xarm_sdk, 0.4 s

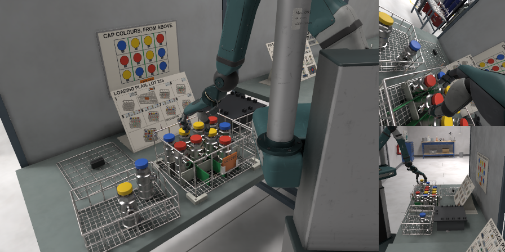R 305 366 971, 14 -5 -99, 40 92 1, 59, tips 15 10 125, 24 84 125, 7 84 125. Base. Camera -559 307 1443, 88 9 -46, 7 -100 -6
arm.set_servo_cartesian([304.6, 366.0, 970.6, 179.5, 8.7, 156.5])
arm.set_gripper_position(519)
arm.move_thumb(14.9, 10.2, 124.5)
arm.move_index(24.1, 83.8, 125.4)
arm.move_middle(6.6, 83.9, 125.4)
base.move(0.0, 0.0, 0.0)

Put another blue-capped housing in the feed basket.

arm.set_servo_cartesian([255.9, 456.0, 972.1, 179.0, 13.9, 173.8])
arm.set_gripper_position(517)
arm.move_thumb(14.9, 9.9, 124.5)
arm.move_middle(6.6, 83.8, 125.4)
